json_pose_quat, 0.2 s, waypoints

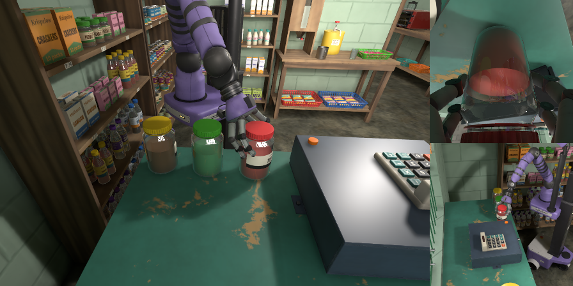R 231 548 93, -7 61 -79, -99 -11 1, 77, tips 18 -49 147, 18 44 147, -18 44 147, -18 -47 146. Camera 667 853 453, -55 -61 -56, -75 66 1
{"arm": {"position": [0.231, 0.548, 0.093], "rotation": [0.214, -0.703, 0.634, 0.242], "gripper": 0.077, "thumb": [0.018, -0.049, 0.147], "index": [0.018, 0.044, 0.147], "middle": [-0.018, 0.044, 0.147], "ring": [-0.018, -0.047, 0.146]}}

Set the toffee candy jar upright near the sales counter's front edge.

{"arm": {"position": [0.231, 0.547, 0.093], "gripper": 0.062, "thumb": [0.018, -0.013, 0.140], "index": [0.018, -0.009, 0.128], "middle": [-0.018, -0.009, 0.128], "ring": [-0.018, 0.008, 0.128]}}
